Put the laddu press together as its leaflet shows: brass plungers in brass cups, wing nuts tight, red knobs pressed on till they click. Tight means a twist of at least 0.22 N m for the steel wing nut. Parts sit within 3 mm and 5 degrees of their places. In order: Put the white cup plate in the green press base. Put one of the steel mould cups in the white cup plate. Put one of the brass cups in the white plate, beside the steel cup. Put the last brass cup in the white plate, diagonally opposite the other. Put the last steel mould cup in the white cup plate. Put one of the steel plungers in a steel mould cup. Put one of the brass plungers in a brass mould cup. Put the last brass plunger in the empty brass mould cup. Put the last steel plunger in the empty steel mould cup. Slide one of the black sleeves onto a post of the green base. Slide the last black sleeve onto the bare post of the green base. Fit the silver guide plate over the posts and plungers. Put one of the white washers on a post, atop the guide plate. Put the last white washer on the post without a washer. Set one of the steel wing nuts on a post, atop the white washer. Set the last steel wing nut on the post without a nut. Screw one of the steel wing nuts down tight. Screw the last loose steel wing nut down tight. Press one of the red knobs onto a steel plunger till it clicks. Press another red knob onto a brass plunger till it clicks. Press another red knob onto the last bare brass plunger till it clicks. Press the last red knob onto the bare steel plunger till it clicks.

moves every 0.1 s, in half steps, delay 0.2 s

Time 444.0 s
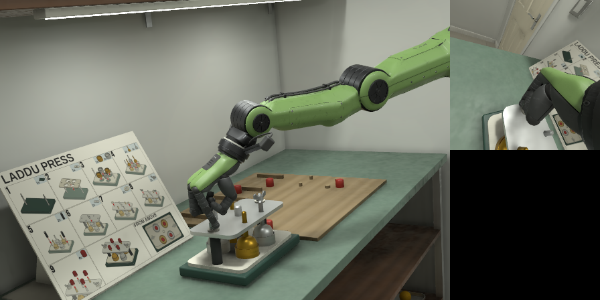C512 R481602550498600499405498469000t521544580i518542622m506543574r490540566e569548594

R491500537503506494500
R502502535503510492500i499502500
R511502528503514494500i499502500
R522502522501516496500i499502501
R530500512500512498500i499503501
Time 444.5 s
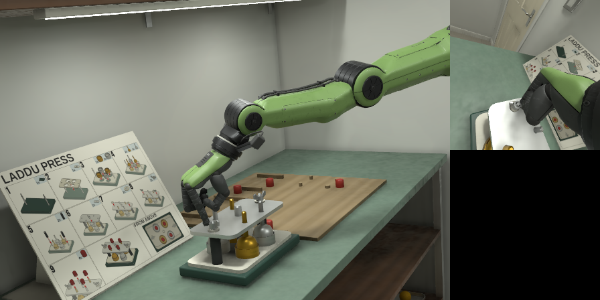C512 R478601556499600499404498473000t521544580i517546624m506543574r490540566e567546596

R534500502500508500500
R533500488500502500500i500498499
R529500477500496498500i500498499
R518500467500490498500i501494498
R505500462500488500500
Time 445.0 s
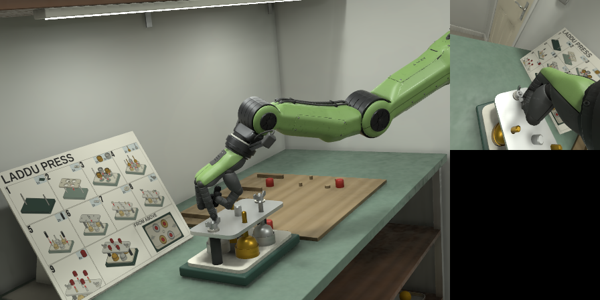C512 R485602558500600500402500482000t521544580i516553626m506543574r490540566e572563601

R491500462500486500500
R479500468500486500500i499500500
R471500480499488504500i500501500
R466500496497490508500
R469500515497496508500
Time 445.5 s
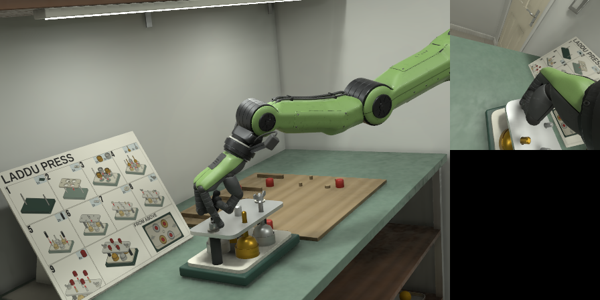C512 R485602551500600500404500472000t521544580i518545623m506543574r490540566e571556595

R475500526497504506500
R484500532500506500500i499504501
R492500535501508494500i499503501
R500502533503512494500i499503501
R513502529503516494500i500496499
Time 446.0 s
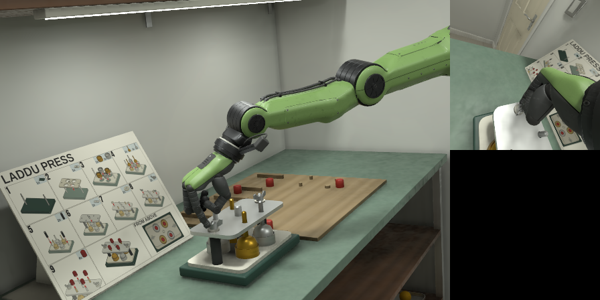C512 R478602554497600499404497471000t521544580i517547623m506543574r490540566e568545595

R525502521503514496500i501493498
R533500510500510498500i501491497
R537500497500506500500i501494497
R533500484500500500500i501493497
R523500472500494498500
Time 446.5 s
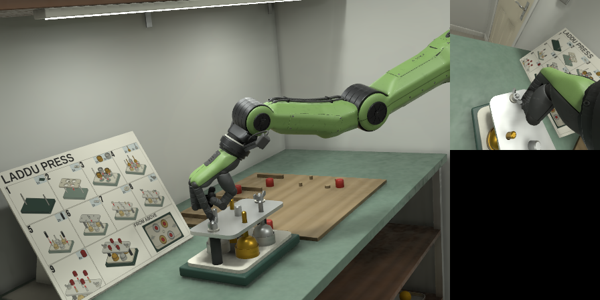C512 R483602559500600500402500482000t521544580i518546624m506543574r490540566e570559600

R511500463500490498500i501496498
R499500463500488500500i501496498
R485500471500488500500
R481500480500490500500
Ri499505503
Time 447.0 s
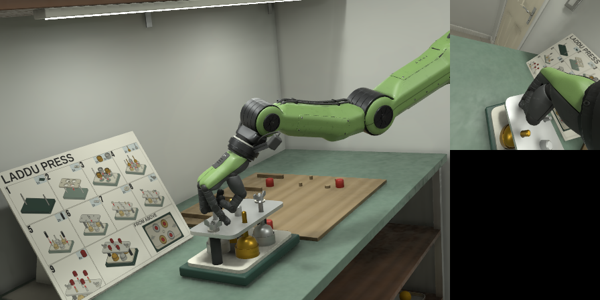C512 R486602552500600500403500475000t521544580i519538620m506543574r490540566e572562598

R496500501i499507504
Ri499507503
Ri499504501
hold
hold
R494500499500498500500
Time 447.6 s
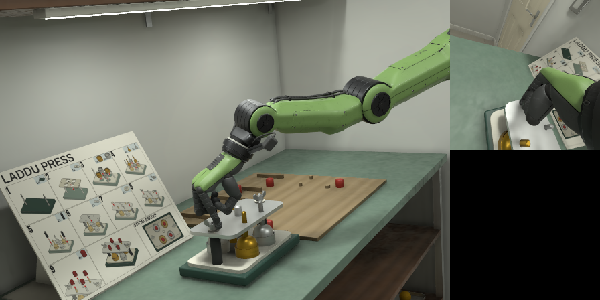C512 R484602551500600500404500472000t521544580i518545623m506543574r490540566e571555595

R488500498500496500500
R486500499500494502500
R486500501499494504500
R487500506497498506500
R486498508497502506500
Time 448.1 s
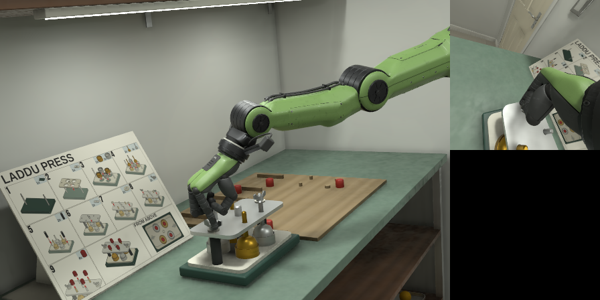C512 R481602550499600500405499469000t521543580i518545623m506543574r490540566e569548594

hold
R497500504
hold
hold
R497500508i500503501
R494500513500502500500
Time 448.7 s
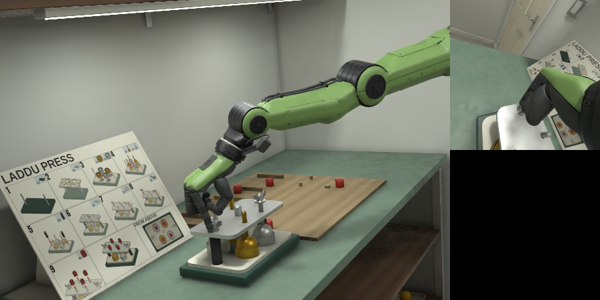C512 R479602551497600498405496469000t521543580i518545623m506543574r490540566e568545594

R493498515500504500500i499503501
R495500515500504498500i499504501
R499500516i499504501
R501498514503502496500e497500506
Ri499504501
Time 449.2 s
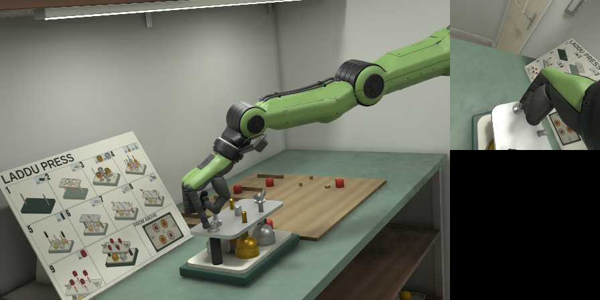C512 R478602554497600498404496471000t521544580i517547624m506543574r490540566e568544595

hold
hold
hold
R505500507500506498500
R508500512501510496500
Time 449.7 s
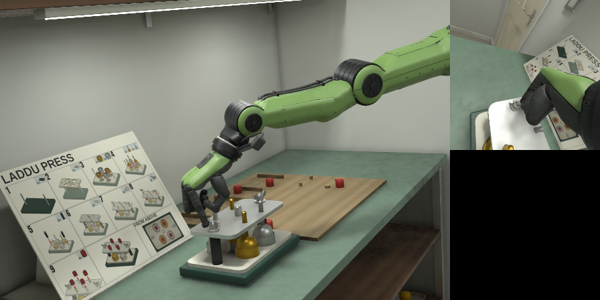C512 R478602556498600499404498472000t521544580i517549625m506543574r490540566e567544596

R510500514500510498500
R514500513500508498500
R517500509500508500500
R517500507500506500500
R513500504i500498499
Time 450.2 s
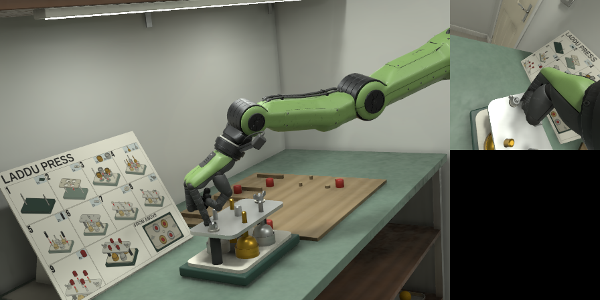C512 R480602558500600500402500479000t521544580i517551625m506543574r490540566e569554599

Ri500497499
Ri501496498
Ri501495498
Ri501494498
R507500497
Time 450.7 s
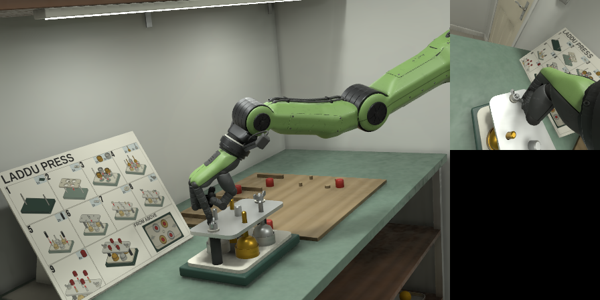C512 R481602559500600500402500481000t521544580i516552626m506543574r490540566e570559600

R515500497500502498500i501495498
R521500494i501494498
R524500490
R523500486500498500500i501493497
R522500482
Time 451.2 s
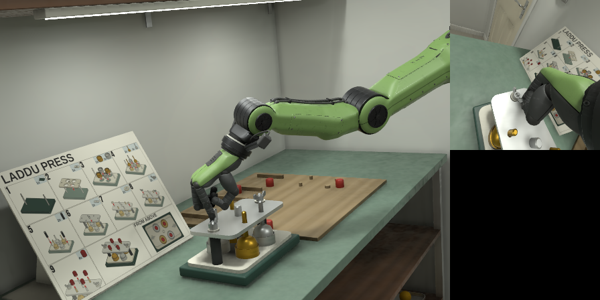C512 R483602559500600500402500482000t521544580i517551625m506543574r490540566e571562601

R520500481500496498500
R518502481i502490496
Ri502489496
hold
Ri502488495
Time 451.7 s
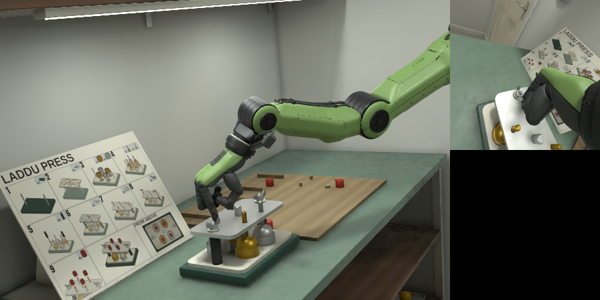C512 R485602559500600500402500482000t521544580i516554626m506543574r490540566e572564601

R508500487
R492500497i502487495
R482494501
R484482499i502491496
R490468500i501493496
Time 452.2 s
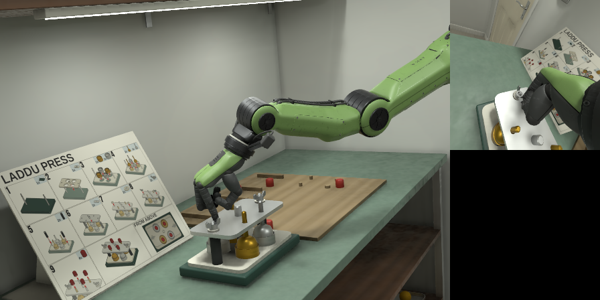C512 R484602559501600500402501481000t521544580i517549625m506543574r490540566e571562600

R494462499i500498498
R498470500i499503501
R498484500i499505502
Ri499506503
hold
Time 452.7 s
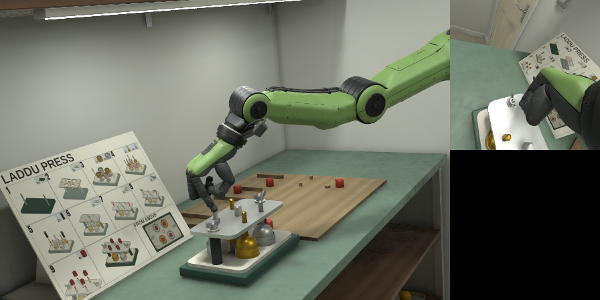C512 R481595559501600500402501480000t521544580i518542622m506543574r490540566e569555599

R500500498
hold
hold
R500490500
R500482500
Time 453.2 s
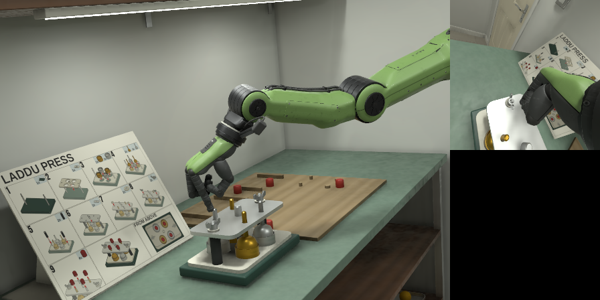C512 R481595559501600500402501481000t521544580i517547624m506543574r490540566e569554599

R500480500500500502500
R502484500
hold
hold
hold
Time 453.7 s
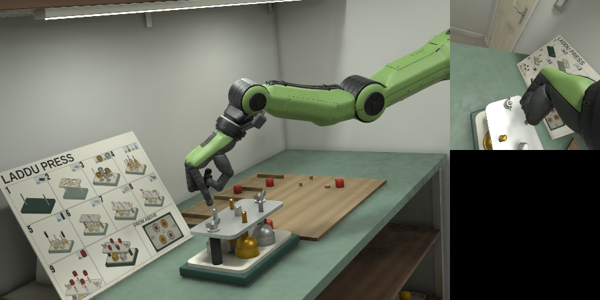C512 R481592559500600500402500480000t521544580i517547624m506543574r490540566e569554600

Rt500501502i499504501
Rt499498517i499518504m500501511
Rt497481538i500537505m499510532
Rt495458540i504549501m499538547
Rt495449523i505541497m501559536
Ri506525495m501544515
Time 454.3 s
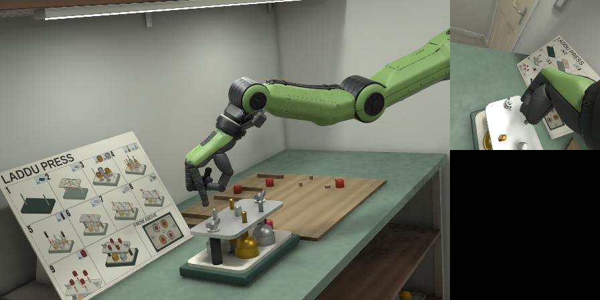C512 R481592559500600500402500481000t520541601i517563628m506544590r490540566e569554600

Rt499482497m501527501
Rt500494498
hold
Rt500503501i500497501m500499500
R504500503t500515501i500486501m500489500
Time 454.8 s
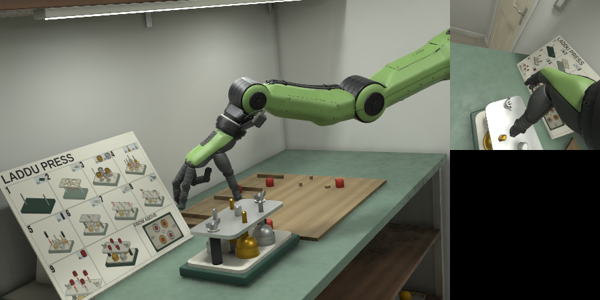C512 R481592559500600500402500481096t515489623i524606624m506605625r490540566e569554600

R505500507500502500500t500517501i500485501m500488500
R511500518500508500500t500513500i500489500m500488500
R517500530500514500500t500512500i500489500m500488500
R529500550500522500500t500514500i500488500m500488500
R540500572500530500500t500514500i500489500m500488500
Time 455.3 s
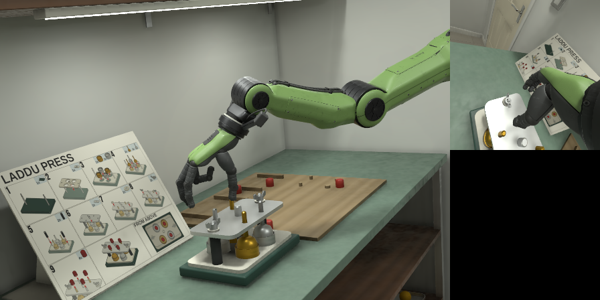C512 R482591562500600500401500484069t515506624i523589625m506592625r490540566e569557601

R552502593500540500500t500510500i500488500m500488500
R558502606500546498500t500502500i500495500m500489500
R561504609500552498500t500502500i500495500m501495500
R560508605500554498500t500499500i500498500m501500500
R554512595500554498500t500505499i500495499m500499499r500500499
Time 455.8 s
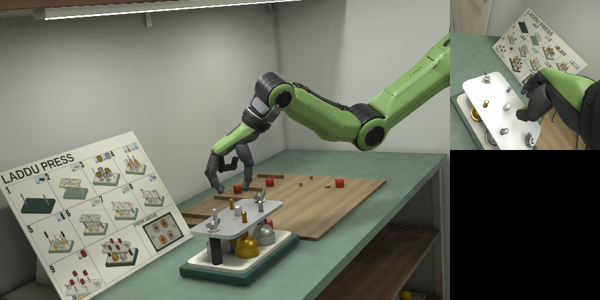C512 R494592583499600500402499517036t515521624i524573626m506572625r490540566e573574617

R547514586500552498500t500499500i500499500m500499500r500501500
R540516572500548498500t500504500i500498500m500497500
R530518556500540498500t500499500i500501500m500501500r500500501
R524530547502532498500t500501500m500499500
R523544543504524501500
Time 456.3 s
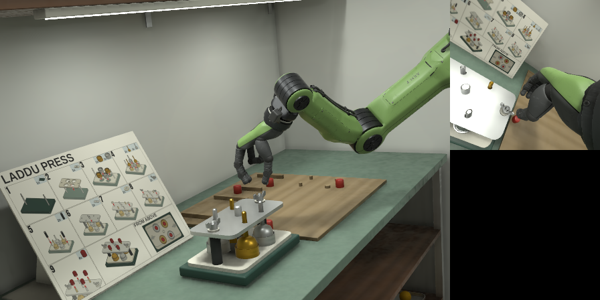C512 R507595605499600499419500559031t515524624i524569625m506571625r490541566e576580635

R519554532502520500500
R511554518498518498500
R503544507498512498500
R500532500
R500516500500500500500
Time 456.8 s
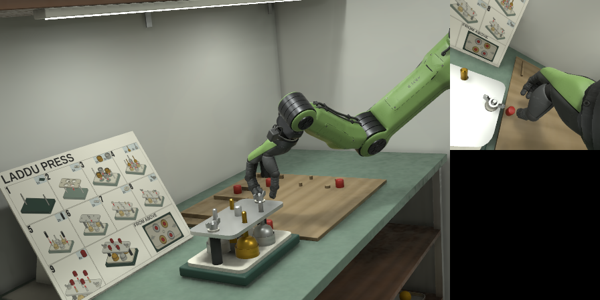C512 R511607613500600500433500574031t515524624i524570625m506570625r490540567e580584642

hold
hold
hold
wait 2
R500506500
R500516500500498500500
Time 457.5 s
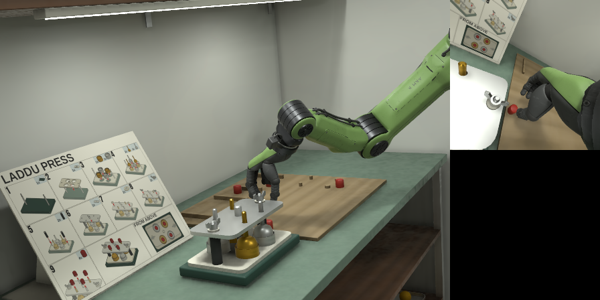C512 R511610613500600500433500574031t515524624i524570625m506570625r490540567e581585642

R502532498500496500500
R502544498500492500500
R500552498500490500500
R500550500500490500500
R500536500500492500500
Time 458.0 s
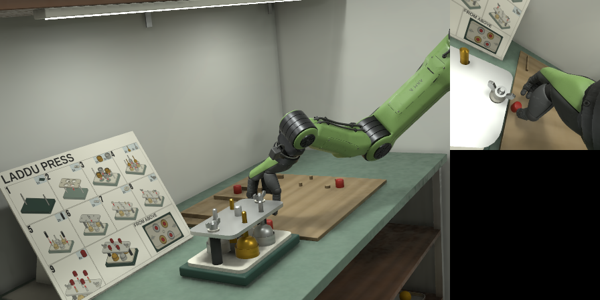C512 R511618613500600500430500572031t515524624i524570625m506570625r490540567e583587643

R500522500500494500500
R500510498
hold
hold
hold
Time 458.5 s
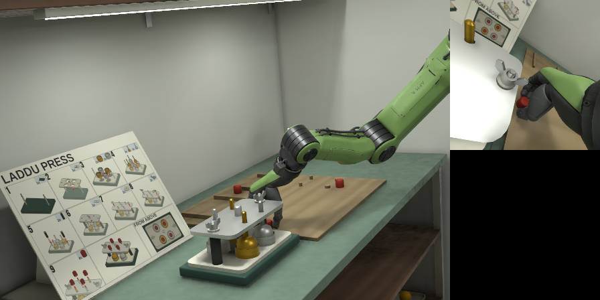C512 R511625613500600500427500568031t515524624i524570625m506570625r490540567e585589644

hold
Rt500503500i500497500m500496500
Rt500504500i500496500m500495500
Rt500504500i500496500m500495500
Rt500504500i500496500m500495500
Rt500504500i500496500m500495500
Rt500504500i500496500m500495500
Rt500499500i500496500m500500499
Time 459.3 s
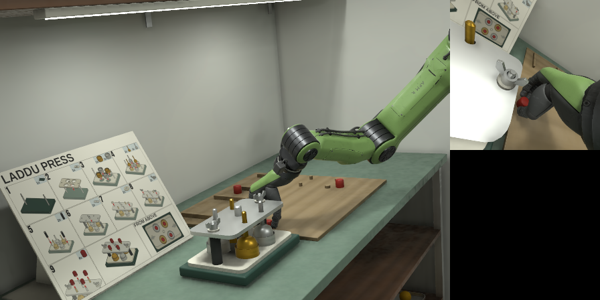C512 R511625613500600500427500568021t515528624i524565625m506564625r490540567e585589644

Ri500495500m500501499
Rt500507498i500498499m500496498r500500499
Rt502519495i499495498m499490497r500500497
Rt502519495
R500490500500502500500t502520494i499493498m499490497r500500497
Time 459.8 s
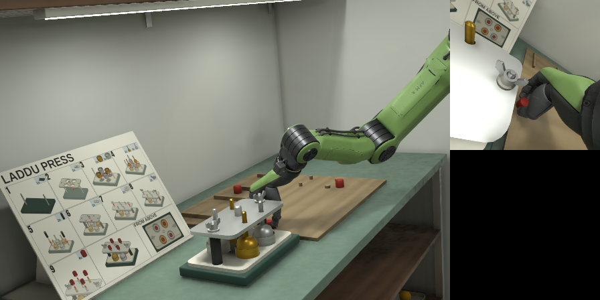C512 R511625613500600500427500568019t515528624i524561625m507563625r490540566e585589644

R498478500500504500500t501520493i498491497m500489496r500500497
R496458497500508500500t501520493r500500497
R498440498500510500500t501520493m500488495r500500497
R497416493t501521493r500500497
R494402489500500500500i499490496m499488494
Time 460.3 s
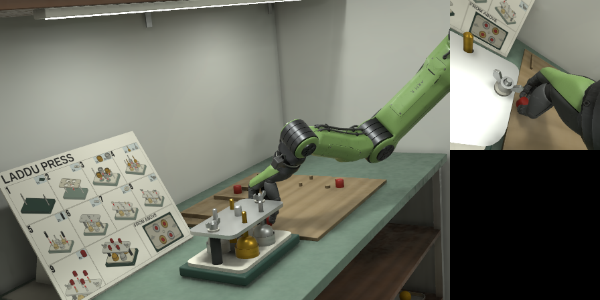C512 R511620612500600500429500570016t516531624i523562625m506562626r490540561e584588643

R486396479500486500500t501522492m499487494r500501498
R477404469502472500500t501523492r500501498
R471424460500464500500i498490497
R464444451500462500500t501524491m500487494r500501499
R457460437500456500500
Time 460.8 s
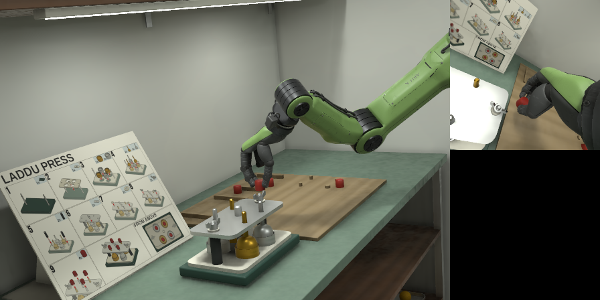C512 R508596608500600500424500565015t516531624i524561625m506562625r490541557e576580638

R447470423500450500500t501526490i498488496m500486494r500501499
R437480409500446500500t501527489m499485493r500501499
R433490402500448502500
R436500405500452502500
R442510416500460502500
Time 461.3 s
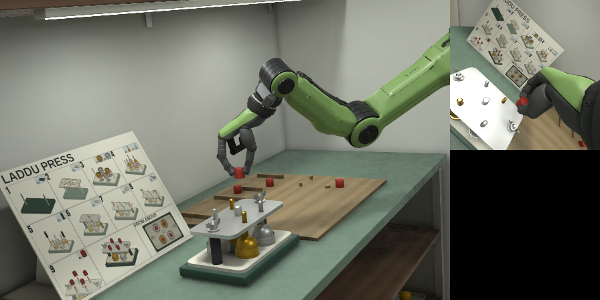C512 R495586591501600500404501529015t515531624i524561625m506562625r490543556e571572623

R458520439500472502500
R475530461498484502500
R488532479
R495526493500498502500
R500514500
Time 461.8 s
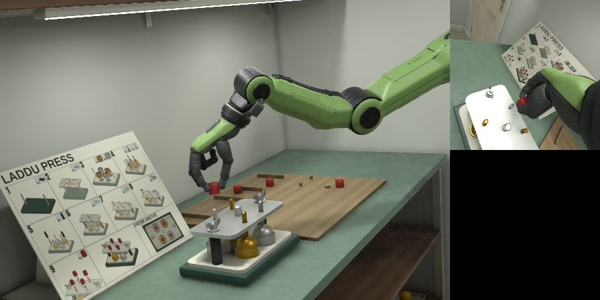C512 R483589573501600500400501497015t515531624i524561625m505562625r490543555e569562608

R500506500
hold
hold
hold
R502502498
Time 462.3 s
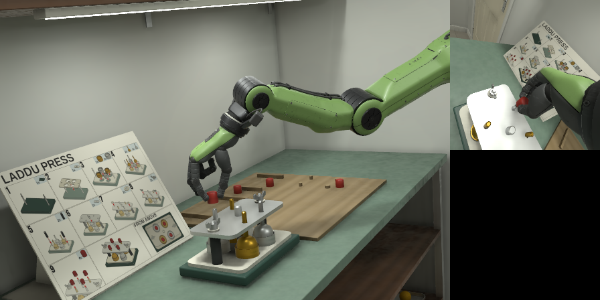C512 R482592572500600500400500496015t515531624i524561625m505562625r490543555e569563608

R502506498502496502500
R503510496503494505500
R503510496503494505500t501526490i498487495m500484492
R503510496501494504500
R502512498
R500512500
